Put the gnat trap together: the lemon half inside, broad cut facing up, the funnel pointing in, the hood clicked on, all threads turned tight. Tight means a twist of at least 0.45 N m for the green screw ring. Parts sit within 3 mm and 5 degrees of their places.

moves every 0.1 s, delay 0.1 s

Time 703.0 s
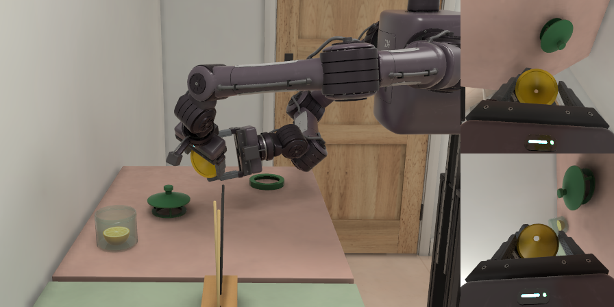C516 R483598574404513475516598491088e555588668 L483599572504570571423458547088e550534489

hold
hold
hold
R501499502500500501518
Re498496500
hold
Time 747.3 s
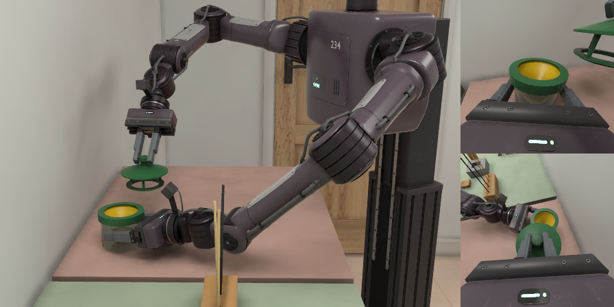C516 R446596555485571431402500521022e481526668 L437627542411517542543500590089e547566482

R483504459499507501500
R490512474500505500500
R495513490e495506482
R499509499e498503492
R501505502e499502496
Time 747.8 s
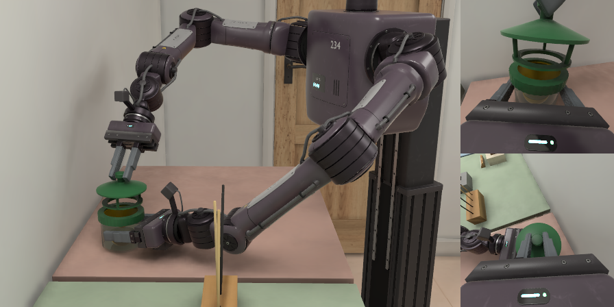C516 R438600539479571433405501530022e476528655 L437627542411517542543500590089e547566482

hold
hold
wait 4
R501499501
R501499502
hold
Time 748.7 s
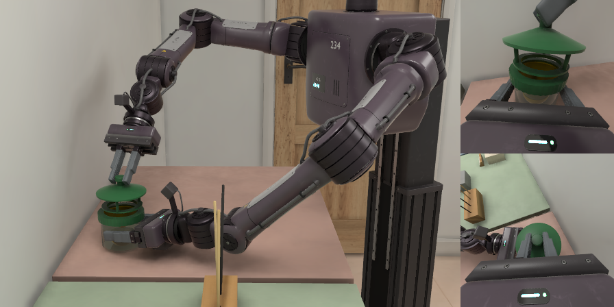C516 R438601539479571433405501530022e476528655 L437627542411517542543500590089e547566482

hold
R501499500
hold
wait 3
R500503499
R499507498
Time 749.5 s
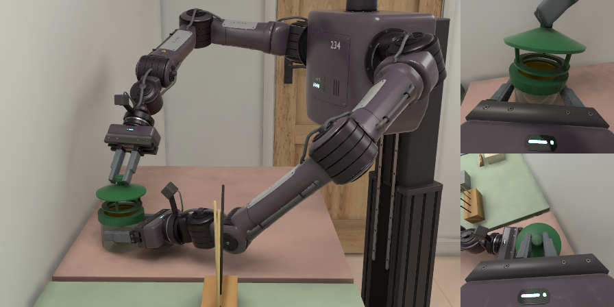C516 R438601539479571433405501530022e476528654 L437627542411517542543500590089e547566482

R500508499
R501507501
R502509502501500500500
R502513503503500499500
R502518504504500499500
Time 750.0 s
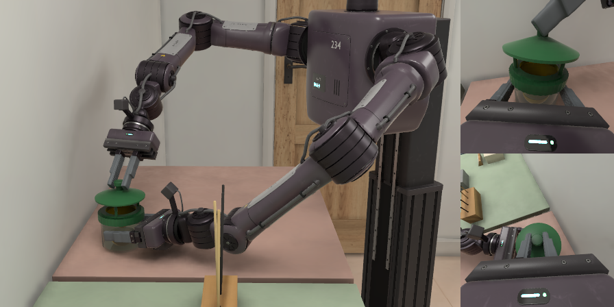C516 R438603539479570432405500530022e476530653 L437627542411517542543500590089e547566482

R502521505505500499500
R502522505
hold
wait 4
R503524506
R503526506505501497500
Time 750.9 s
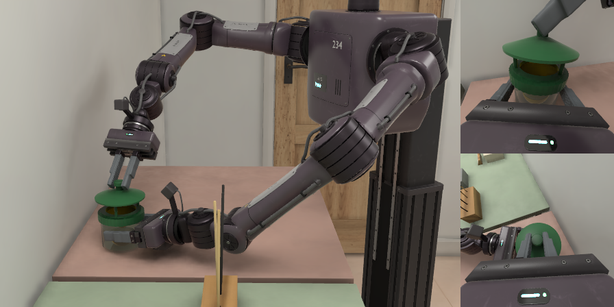C516 R438603539478570432405499530022e476530653 L437627542411517542543500590089e547566482

R503527506506501497500
R503529507
R503530507506500497500
R503531507
R503531507507500497500
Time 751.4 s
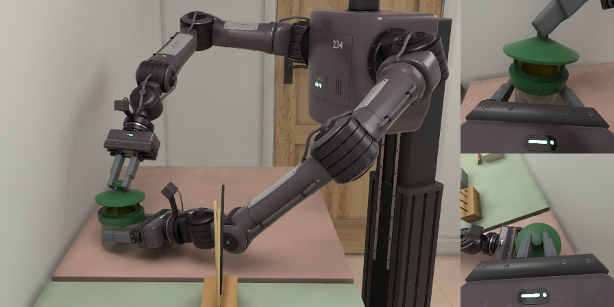C516 R438604539478571433405500530022e476530653 L437627542411517542543500590089e546566482

R503530507
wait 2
R503524506505500498500
R502518505504500498500
R502512503503500499500
R502507502501500499500
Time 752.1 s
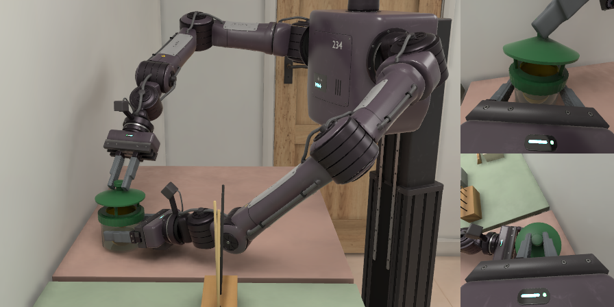C516 R438604539478571433405500530022e476530653 L437627542411517542543500590089e547566482

R501501501500500499500
R501497500499500500500
R501496500
hold
hold
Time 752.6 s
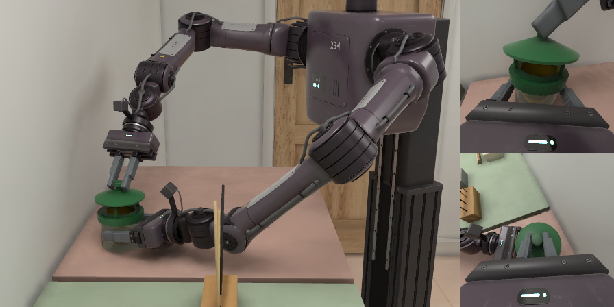C516 R438604539479571433405500530022e476530654 L436627542411517542543500590089e547566482

R502498500
R502500500499500500528 L502500501500500500521
hold
L501499501
hold
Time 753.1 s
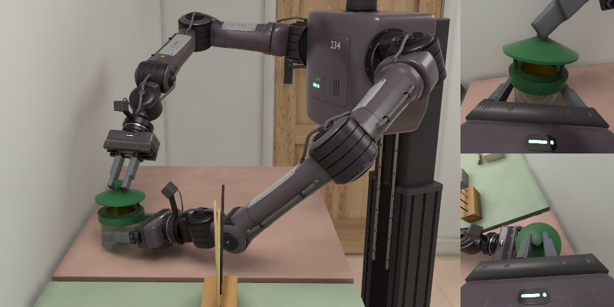C516 R438604539479571432405500530022e476530654 L437627542411517542543500590109e547566482

hold
hold
hold
hold
R501497502 L502498499
R503483508 L511491496
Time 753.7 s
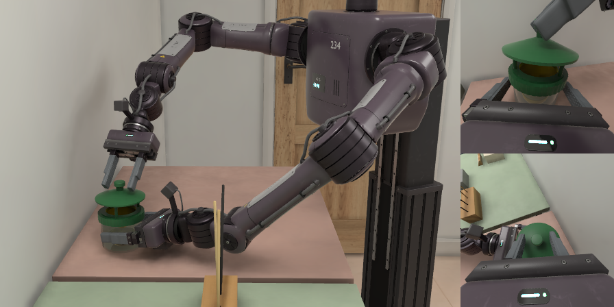C516 R438604539479570432405500530050e476530654 L437627542411517542543500590110e547566481

R507468516 L521481491
R510460527e510481526 L530472487
R512460534e514481532 L535467484
R511467531 L535464485
R508478522 L530465487
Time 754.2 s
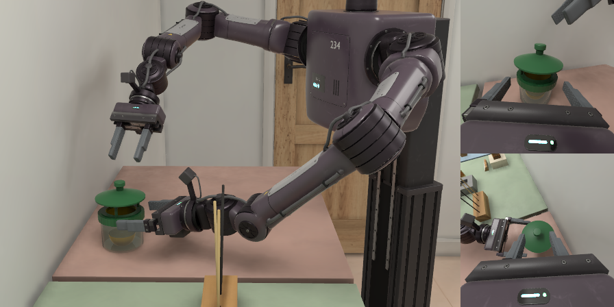C516 R441588549478570432405500530050e481523667 L448616536411517542543500590110e557557471

R503489511 L520470490
L511478494
L504488498
L501495500
hold
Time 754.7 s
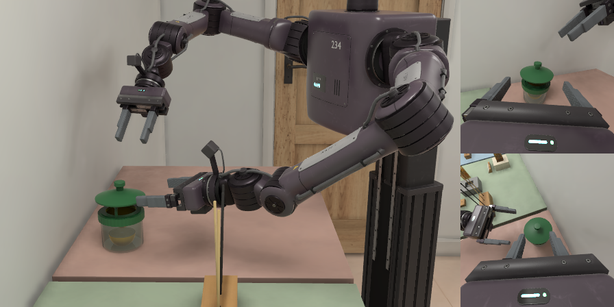C516 R443582555479570432405500530050e484521673 L458603531411517542543500590110e569548464

hold
hold
hold
L501500500
hold
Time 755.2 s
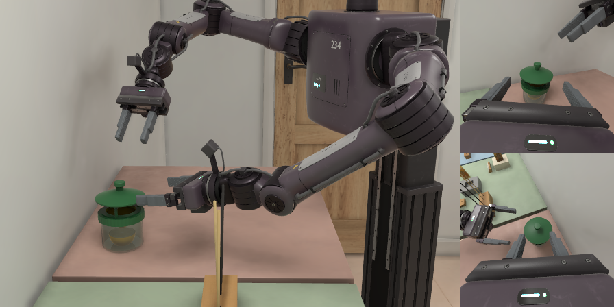C516 R443582555479570432405500530050e484521673 L458602531411517542543500590110e569548464

hold
hold
hold
hold
